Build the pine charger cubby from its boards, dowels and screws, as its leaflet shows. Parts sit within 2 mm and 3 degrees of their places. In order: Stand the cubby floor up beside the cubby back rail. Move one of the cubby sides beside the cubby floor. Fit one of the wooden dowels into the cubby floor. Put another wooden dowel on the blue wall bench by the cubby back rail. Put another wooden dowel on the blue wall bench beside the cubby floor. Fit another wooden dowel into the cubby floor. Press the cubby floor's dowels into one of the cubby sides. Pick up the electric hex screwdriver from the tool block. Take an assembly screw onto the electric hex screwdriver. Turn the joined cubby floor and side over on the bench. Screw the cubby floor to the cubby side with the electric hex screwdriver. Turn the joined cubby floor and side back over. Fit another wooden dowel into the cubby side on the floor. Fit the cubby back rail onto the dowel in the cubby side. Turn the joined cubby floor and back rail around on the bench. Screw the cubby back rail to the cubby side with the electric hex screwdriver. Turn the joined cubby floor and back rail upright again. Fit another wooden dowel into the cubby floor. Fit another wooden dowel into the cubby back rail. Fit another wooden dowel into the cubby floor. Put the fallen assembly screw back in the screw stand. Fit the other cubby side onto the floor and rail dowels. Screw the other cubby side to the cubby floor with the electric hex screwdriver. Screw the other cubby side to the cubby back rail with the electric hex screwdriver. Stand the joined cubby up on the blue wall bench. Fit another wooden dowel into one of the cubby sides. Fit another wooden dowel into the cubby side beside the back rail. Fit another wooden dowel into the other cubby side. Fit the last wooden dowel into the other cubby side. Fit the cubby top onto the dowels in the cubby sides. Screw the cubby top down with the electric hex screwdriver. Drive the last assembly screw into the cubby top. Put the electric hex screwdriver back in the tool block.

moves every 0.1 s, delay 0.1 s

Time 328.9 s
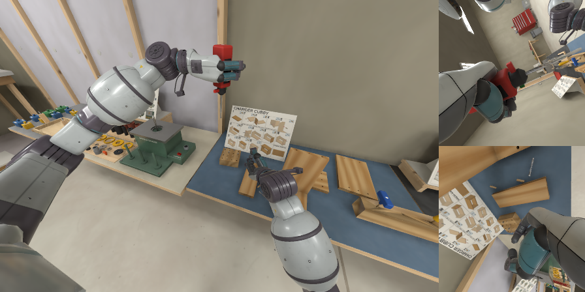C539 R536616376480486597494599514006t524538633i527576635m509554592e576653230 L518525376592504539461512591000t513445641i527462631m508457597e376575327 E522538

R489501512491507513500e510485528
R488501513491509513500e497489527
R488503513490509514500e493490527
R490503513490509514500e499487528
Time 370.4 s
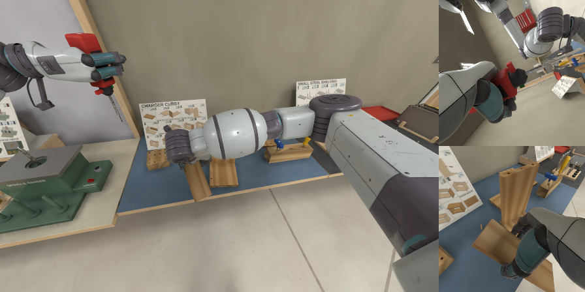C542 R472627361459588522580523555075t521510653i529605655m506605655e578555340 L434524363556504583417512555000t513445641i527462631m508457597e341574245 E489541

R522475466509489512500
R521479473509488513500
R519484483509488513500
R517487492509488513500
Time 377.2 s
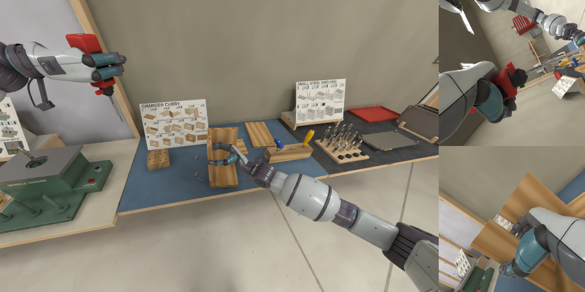C542 R493626374400507500500499600073t524511653i531604655m507605654e632618274 L434524363556504583417512555000t513445641i527462631m508457597e341574245 E489541

R501499500
R501498500
R500498500
hold
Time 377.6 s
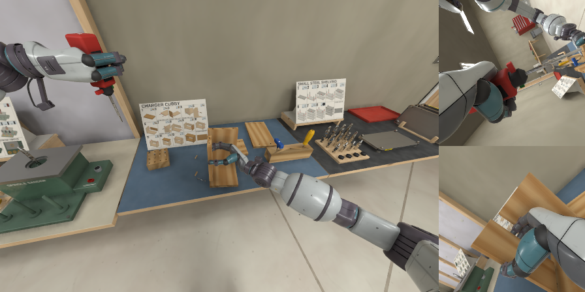C542 R493625373400508500500500600073t522511653i530604655m506605654e632618274 L434524363556504583417512555000t513445641i527462631m508457597e341574245 E489541

hold
R501499500
hold
hold
Rt502529497i499479498m501492499
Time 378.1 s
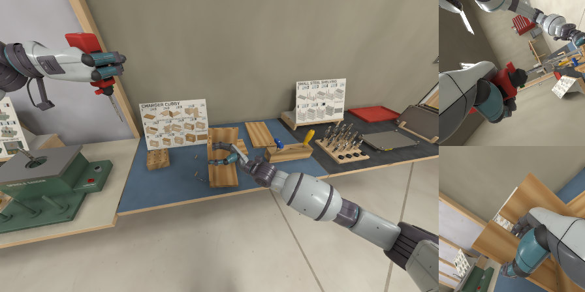C542 R493625373400508500500501600073t521511653i530604655m506605654e632618274 L434524363556504583417512555000t513445641i527462631m508457597e341574245 E489541

Rt500507500i500495500m500498500
Rt500499500i500501500m500501500
hold
Ri500501500m500501500
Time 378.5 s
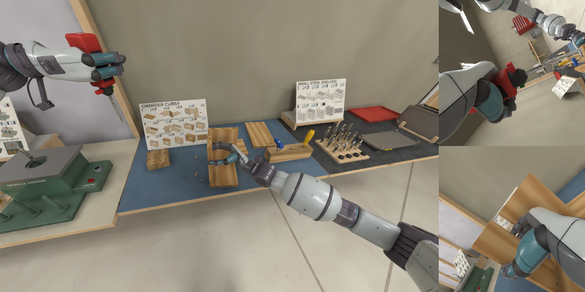C542 R493625373400508500500501600077t521508653i530606655m505606654e632618274 L434524363556504583417512555000t513445641i527462631m508457597e341574245 E489541

Rt501500500i500501500m500501500
Rt501497500i500503500m500504500
Rt501493500i500508500m500508500
Rt500490499i500510500m500510500
Rt500491500i500511500m500510500
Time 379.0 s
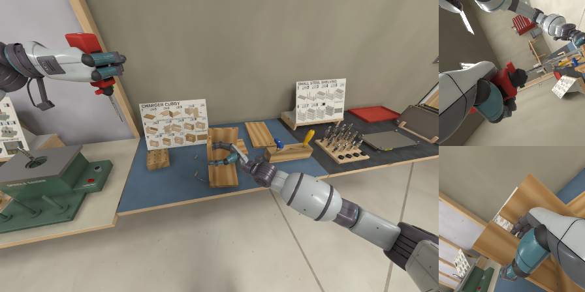C542 R493625373400508500500500600088t521504653i530612655m505612654e632618274 L434524363556504583417512555000t513445641i527462631m508457597e341574245 E489541

Rt500494500m500507500
Ri500503500
Ri500499500m501500500
hold
Rt500501500m500499500
hold
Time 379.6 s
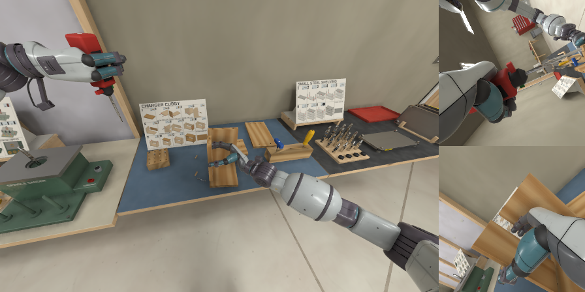C542 R493625373400508500500500600103t521496653i530619655m506620654e632618274 L434524363556504583417512555000t513445641i527462631m508457597e341574245 E489541

hold
R511499500
R523499500
R530498500
R529499500
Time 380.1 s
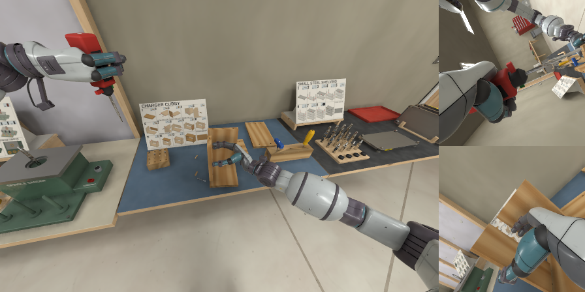C542 R499625373400508500500500600102t521497653i530619655m506620654e636614273 L434524363556504583417512555000t513445641i527462631m508457597e341574245 E489541

R528498500e522470500
R526499501e521470501
R518498501e513480501
hold
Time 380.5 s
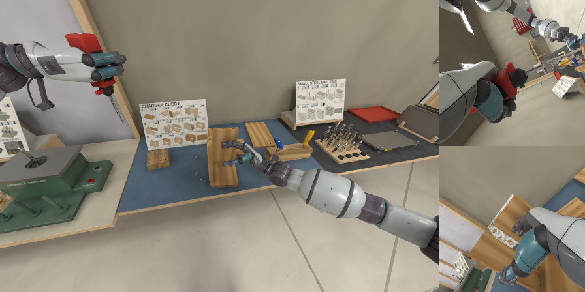C542 R510624374400508500500500600102t521497653i530619655m506620654e645603272 L434524363556504583417512555000t513445641i527462631m508457597e341574245 E489541

hold
hold
hold
hold
R500482499t500504500i500497500m500496500
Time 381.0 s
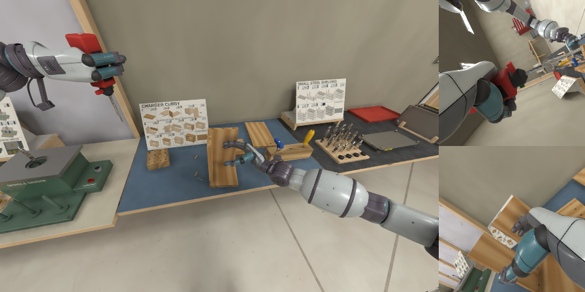C542 R511624373400508500500500600102t521497653i530619655m506620654e646602272 L434524363556504583417512555000t513445641i527462631m508457597e341574245 E489541

R500464498500500499500t500505500i500495500m500495500
R499456492501499493500t500505500m500495500
R497461486501498487500t500505500i500495500m500495500
R495468482502498484500t500505500i500495500m500495500
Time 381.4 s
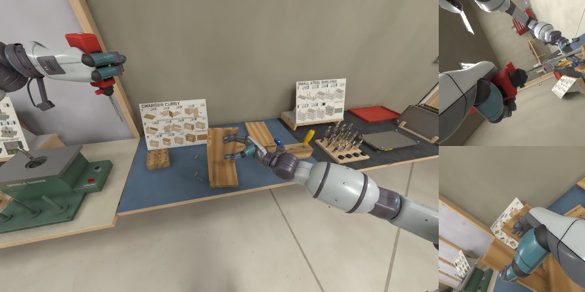C542 R510611372401514499499500600092t521502653i530614655m506615654e648598272 L434524363556504583417512555000t513445641i527462631m508457597e341574245 E489541

R494477481502498482500t500505500i500495500m500495500
R494483480503497481500t500505500i500495500m500495500
R493484481503497481500t500504500i500495500m500495500
R493485482502497481500t500504500i500495500m500495500
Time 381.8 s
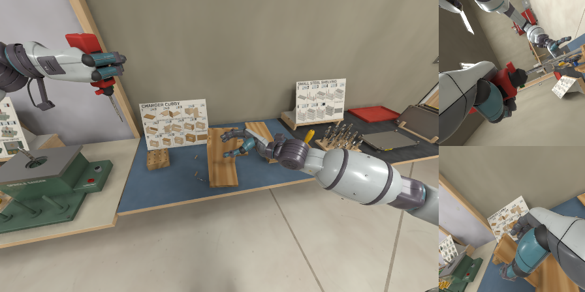C542 R508603364408538497496498600080t522508653i530608655m506608654e653587274 L434524363556504583417512555000t513445641i527462631m508457597e341574245 E489541

R493486483502497481500t500504500i500495500m500495500
R493486487503497481500t500504500i500495500m500495500
R491488490502498481500t500504500i500495500m500495500
R490489494502498481500t500504500i500495500m500495500
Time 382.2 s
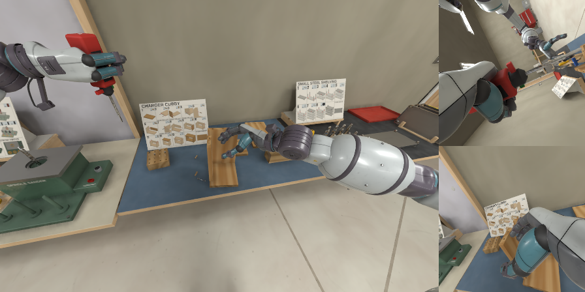C542 R506598358421561496492496600069t521512653i530602655m506602654e653580280 L434524363556504583417512555000t513445641i527462631m508457597e341574245 E489541

R489490497502497481500t500504500i500495500m500495500
R488491502503497481500t500504500i500495500m500495500
R486492505503497481500t500504500i500495500m500495500
R485494509503498481500t500504500i500495500m500495500
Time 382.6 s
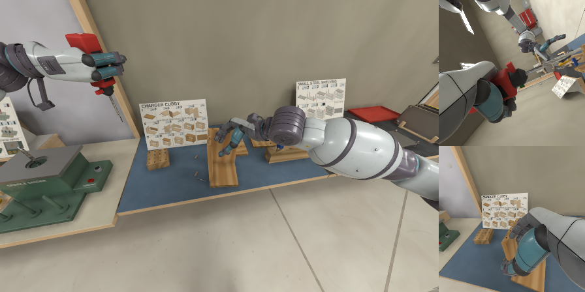C542 R502595358439579496488496599059t521517653i530596655m506596654e645579292 L434524363556504583417512555000t513445641i527462631m508457597e341574245 E489541

R485495513502498481500t500504500i500495500m500495500
R484496517502498481500t500504500i500495500m500495500
R484497520503498481500t500504500i500495500m500495500
R483499521503498481500t500504500i500495500m500495500
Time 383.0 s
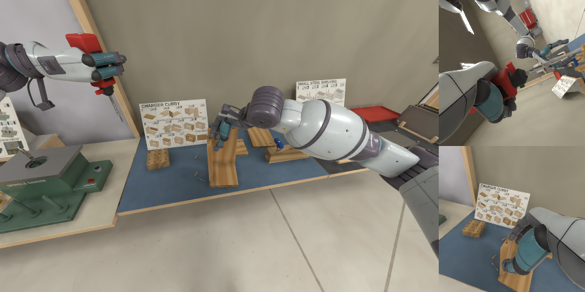C542 R497594363462592496484498599048t521521653i530589655m506590654e631578308 L434524363556504583417512555000t513445641i527462631m508457597e341574245 E489541

R483499521503498481500t500504500i500495500m500495500
R482499521503498481500t500505500i500495500m500495500
R483500521503498481500t500505500i500495500m500495500
R486506518502498484500t500505500i500495500m500495500
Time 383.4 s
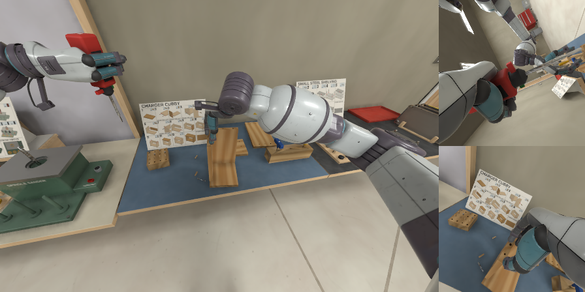C542 R492594372488599498481499598037t522526653i530583655m506584654e614574323 L434524363556504583417512555000t513445641i527462631m508457597e341574245 E489541

R490512513502499489500t500505500i500495500m500495500
R495510506501499494500t500505500i500495500m500495500
R499503502t500505500i500494500m500495500
Rt500505500i500494500m500495500
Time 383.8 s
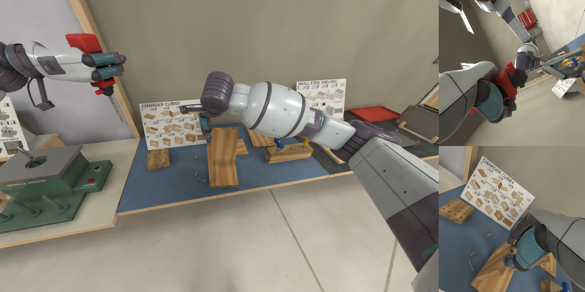C542 R489597377502600499479501598025t522532653i530577655m506578654e603571329 L434524363556504583417512555000t513445641i527462631m508457597e341574245 E489541

Rt500505500i500494500m500495500
Rt500505500i500494500m500495500
Rt500505500i500494500m500495500
Rt499505500i500494500m500495500
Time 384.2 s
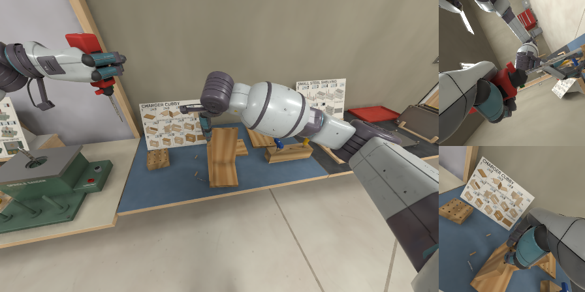C542 R489597377502600499479501598012t522538653i530570655m506572654e603570329 L434524363556504583417512555000t513445641i527462631m508457597e341574245 E489541

R500500500t499505500i500495500m500495500
Rt500505500m500495500
Rt500506500
Rt500506500
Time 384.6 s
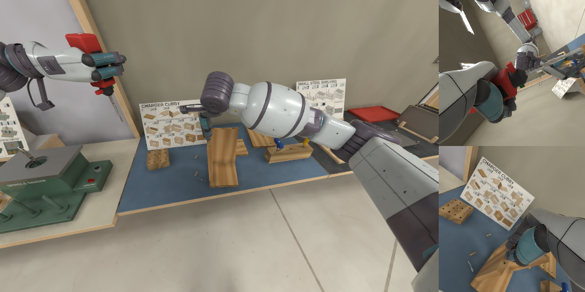C542 R489597377502600499479501598001t521544653i530565655m506566655e603571329 L434524363556504583417512555000t513445641i527462631m508457597e341574245 E489541

Rt500506500
R502505501t500502499i500499499
R506513503501500500500t501511496i500492497m500496498
R506518503t503523491i499484493m501492496
